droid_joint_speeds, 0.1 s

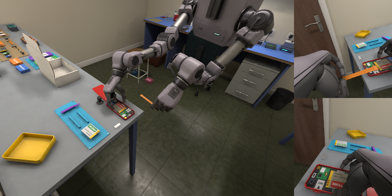R joints 57 -20 34 5 -55 14, 722 36 31, -10 41 -91, 99 11 -6, 35, tips 15 12 124, 24 81 126, 5 43 74, -11 40 66, -27 38 59. L joints 26 -10 101 -9 -85 30, 611 195 91, 15 -34 -93, -91 -41 0, 1, tips 16 -35 108, 22 -56 110, 5 -46 62, -12 -43 56, -28 -41 51. Torso joints 392. Base. Camera 912 506 521, -47 -58 -67, -82 56 8

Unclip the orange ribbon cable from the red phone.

[0.00, 0.00, 0.00, 0.00, 0.00, 0.00, 0.65, 0.003, 0.014, 0.000, 0.000, -0.014, 0.000, 0.000, 0.000, 0.000, 0.000, 0.000, 0.000, 0.000, 0.000, 0.000, 0.00, 0.00, 0.00, 0.00, 0.00, 0.00, 1.00, 0.000, 0.000, 0.000, 0.000, 0.000, 0.000, 0.000, 0.000, 0.000, 0.000, 0.000, 0.000, 0.000, 0.000, 0.000, 0.000, 0.000, 0.000, 0.00]
